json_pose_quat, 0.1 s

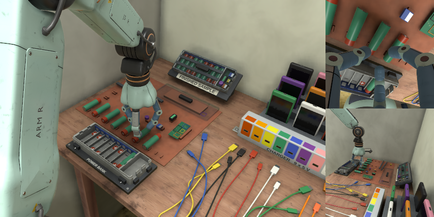R 363 -200 53, -4 -4 -100, -72 -69 6, 32, tips 0 -24 147, 21 12 147, -21 12 147. Camera -254 -161 608, 78 -12 -62, -13 -99 4
{"arm": {"position": [0.363, -0.200, 0.053], "rotation": [0.025, 0.918, -0.395, -0.012], "gripper": 0.032, "thumb": [0.000, -0.024, 0.147], "index": [0.021, 0.012, 0.147], "middle": [-0.021, 0.012, 0.147]}}

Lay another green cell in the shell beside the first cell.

{"arm": {"position": [0.374, -0.206, 0.052], "rotation": [0.003, 0.919, -0.395, 0.002]}}
